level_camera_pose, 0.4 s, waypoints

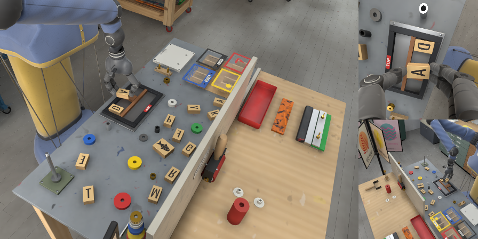R -149 853 929, 9 100 -2, -95 9 30, 51, tips 0 -37 176, 15 37 178, -15 37 178. Base. Camera 938, 8 73 68, 99 -11 0
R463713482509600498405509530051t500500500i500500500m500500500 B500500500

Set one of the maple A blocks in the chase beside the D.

R461718476500600500411500546037t500509498i500492498m500492498
